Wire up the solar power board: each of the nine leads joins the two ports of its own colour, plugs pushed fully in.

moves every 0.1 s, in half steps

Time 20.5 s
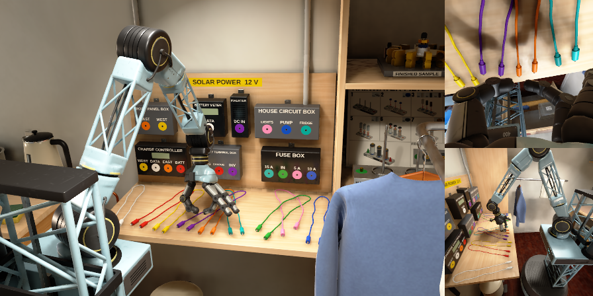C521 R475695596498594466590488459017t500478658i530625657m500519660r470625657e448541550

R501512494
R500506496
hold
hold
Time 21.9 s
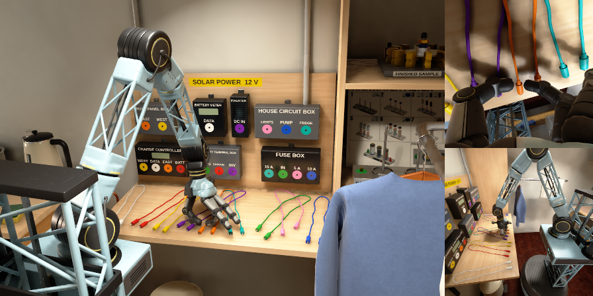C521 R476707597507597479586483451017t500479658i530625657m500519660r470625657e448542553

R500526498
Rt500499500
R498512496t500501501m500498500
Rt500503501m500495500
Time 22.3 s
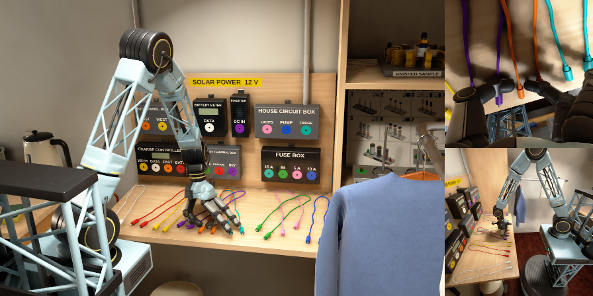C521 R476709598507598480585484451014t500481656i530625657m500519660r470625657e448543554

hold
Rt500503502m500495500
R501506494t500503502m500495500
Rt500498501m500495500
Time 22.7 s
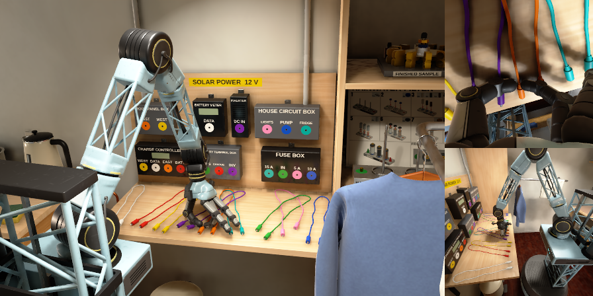C521 R476709598507598480585484451005t500484657i530625657m500513660r470625657e448543554

Rt500497501m500495500
Rm500495500
Rm500495500
Rm500495500
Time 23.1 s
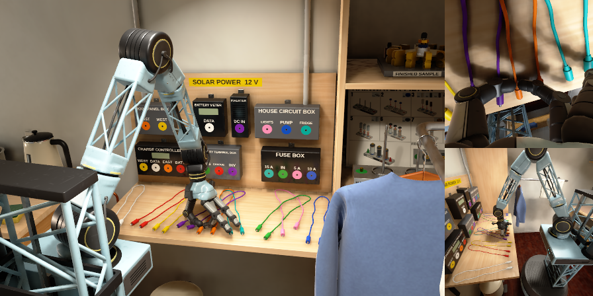C521 R476709597507598480585484451001t500483657i530625657m500507660r470625657e448543554

Rm500495500
R500496498t500503500i500498502m500496497r500498502
R500484498t500504500i500496504m500496497r500496504
R498470500t500505499i500494505m500495496r500494505
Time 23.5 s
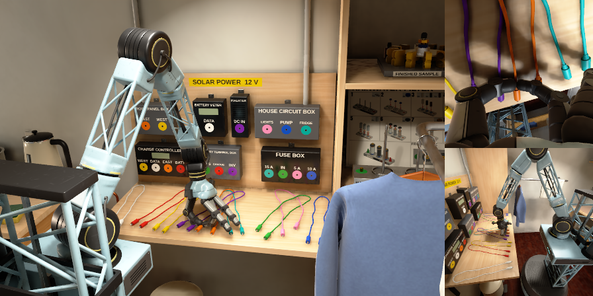C521 R476707597507598480585483451000t500483657i530623659m500505660r470623659e448542554

R498458502t500505499
R499456506t500505498i500496503m500493496r500496503
R500464504t500505498i500494505r500494505
R500478504t500506498i500492506m500491495r500492506
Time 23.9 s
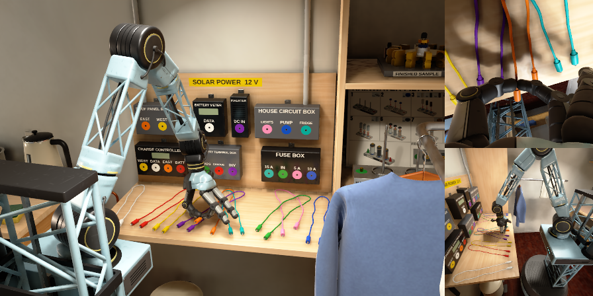C521 R476699598508598480585483451000t500484658i530617664m500506660r470617664e444539549

Rt500506497m500490494
hold
Rt500507496i500496503m500488493r500496503
Rt500508496i500495503m500488492r500495503
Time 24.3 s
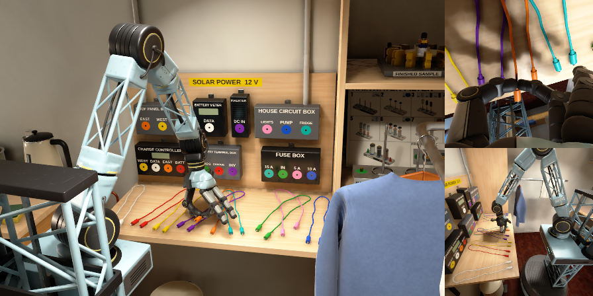C521 R476699598508598479585483451000t500485658i530610669m500506661r470610669e443539549

R498494502500496500500
R494486505502490502500t500509495m500486491
R489472507502478502500i500496502r500496502
R481460512502464504500t500509495i500494503m500485490r500495503
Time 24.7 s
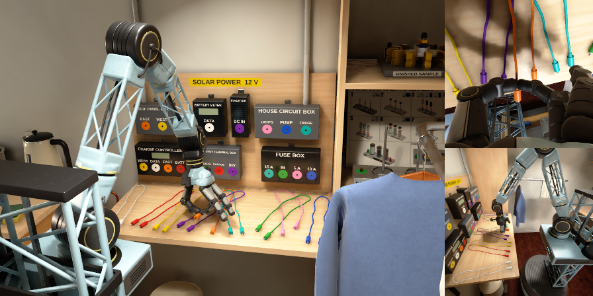C521 R474695599509598481590484460000t500485658i530605671m500506661r470605671e442537546

R472454517503450506500t500510495m500484490r500494503
R468458519501442506500t500510494i500496502m500483489
R466466522501438506500t500511494i500499500m500482488r500499500
R466474524501438506500i500502499r500502499e489488475
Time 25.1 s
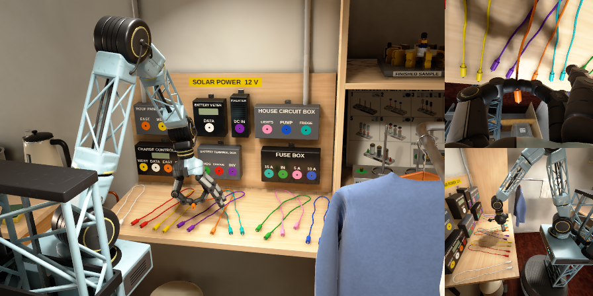C521 R468687604512598486599488499000t500485658i530600674m500505661r470600674e437533540

R464480524501436506500t500512493i500504498m500481487r500504498e494492479
R466482522498436504500i500504498m500480486r500504498
R464484524498436504500t500513493i500503498r500503498
R464488524498438504500t500513492m500479485
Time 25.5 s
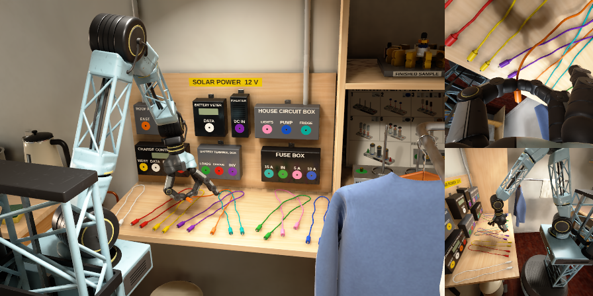C521 R461683609514599491590490543000t500486658i530604671m500506661r470604672e435532537

R466492524498438504500
R466492524498436504500t500514491m500477483
R466492526498436504500i500499501
R466494526498436504500t500515491m500476483r500499501
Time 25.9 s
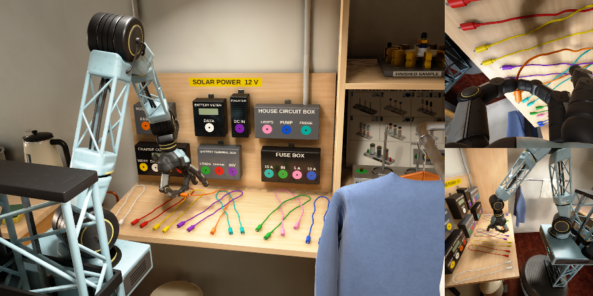C521 R454682614515599497563493578000t500486658i530605671m500506661r470605671e434531535

R464496526498438502500i500498501m500475482r500498501e510502499
R464498526498438502500
R466498526496436502500t500517489i500498501m500474480r500498501
R467498528496436502500
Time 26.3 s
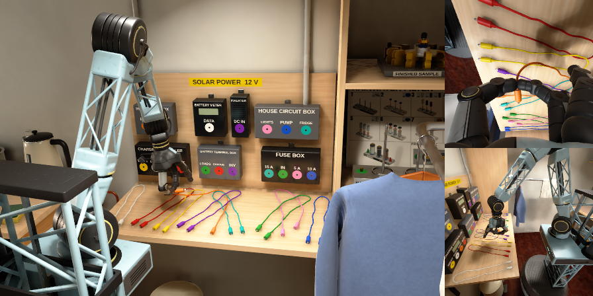C521 R447681619514599501523496597000t500486658i530602672m500505661r470602672e436532536

R467498528496436502500i500498501m500472479r500498501
R467498528498436500500t500518488i500498501m500472478
R467500530498436500500
R467502532498438500500t500519487i500498501m500471476r500498501e527512513
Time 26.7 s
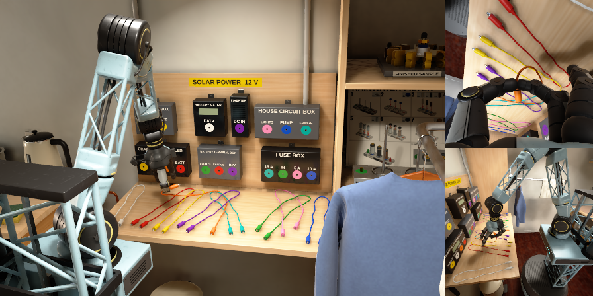C521 R440681625513599505478498598000t500486658i530601673m500505661r470601673e438533538

R467502532498438500500
R469502533498436500500t500520487i500497502m500469475r500497502
R465504536496436498500t500518488i500498501m500472478
R468504537496438498500t500516490i500500501m500475481r500499500
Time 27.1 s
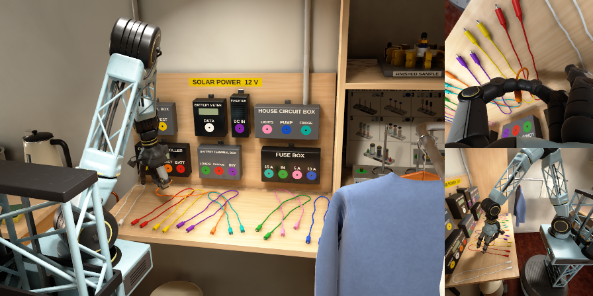C521 R434682632511599507438501579000t500486659i530598675m500505662r470598675e444536542

R470506541498438498500t500514491i500502499m500478484r500502499
R470506545500436498500t500512493i500505498m500481487r500505497e541530532
R471510553498436496500t500509495i500506496m500485490r500507496
R474514561498436496500t500508496i500508495m500487492r500508496
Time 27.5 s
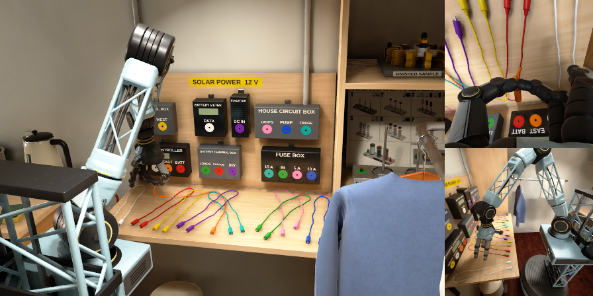C521 R428683642509599510410504544000t500486659i530603672m500505662r470603672e452542549

R479516572500444496500t500508495i500507495r500508496
R492518581500456496500t500507496i500506496m500489493r500506496
R500518574500474496500t500505497i500506496m500492495r500505497
R505514554500488498500i500506497r500505496
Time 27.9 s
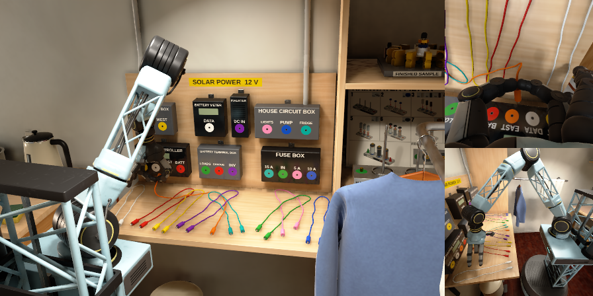C521 R426687657509599511402507518000t500486659i530611667m500505662r470611667e459552561

R505506528t500506496m500491494
R503502514m500490493
R501502506t500507496i500501499m500489493r500500501
Rm500488493r500497503
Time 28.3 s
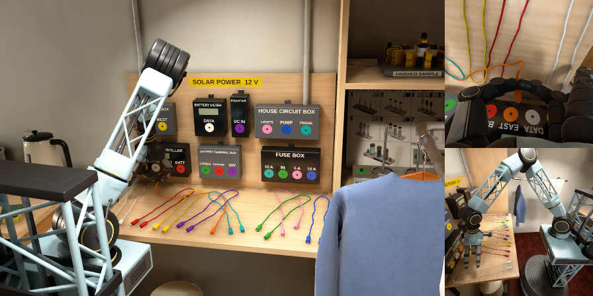C521 R427688660509599511402507518000t500486659i530615665m500506662r470615665e459554564

R502498500502500500500t500508495m500487492r500494504
Ri500497502r500498501
R500500500t500509495i500494504m500486491r500498501
Ri500493505m500485490r500495503
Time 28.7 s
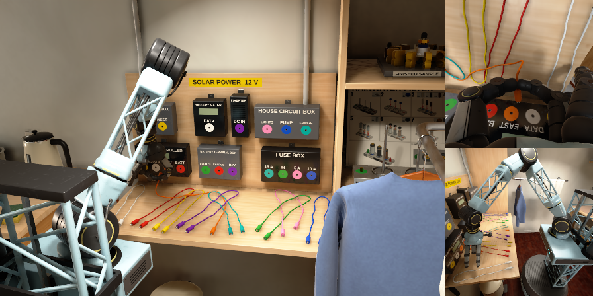C521 R427688660509599512402507518000t500486659i530612667m500505662r470610668e459554564

Rt500510494i500493504
Ri500494504m500484489r500493504
Rt500511494i500494503m500483489r500494503
Rt500511493i500493504m500482488r500494503
